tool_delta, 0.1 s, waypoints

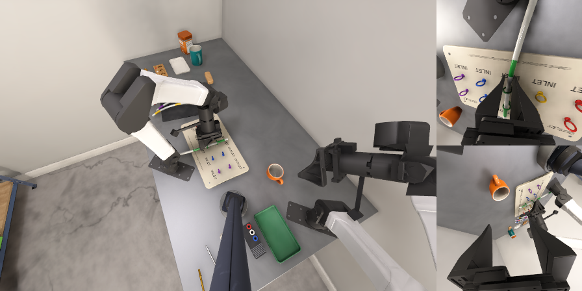R 279 449 160, -54 71 45, -82 -32 -48, 75. L -78 590 326, 7 95 -30, -25 31 92, 18. Camera 628, 0 87 49, 100 0 0

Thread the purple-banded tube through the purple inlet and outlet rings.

R499499499501500501500 L495503482500500500505
